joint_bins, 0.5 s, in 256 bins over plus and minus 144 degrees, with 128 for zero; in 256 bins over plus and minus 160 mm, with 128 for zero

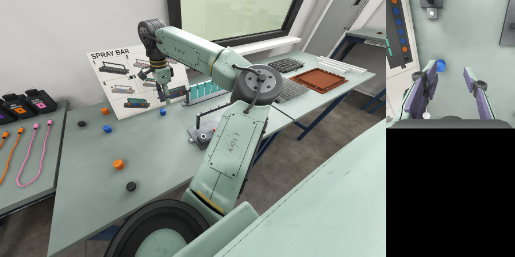R joints 68 112 -81 89 -68 99 -65, 716 -180 106, -1 0 -100, -100 2 1, 48. Torso joints 586. Base. Camera 224 -39 454, 58 -34 -74, -50 -87 0

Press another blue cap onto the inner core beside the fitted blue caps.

125 126 126 128 126 126 130 102 128 128 128 128
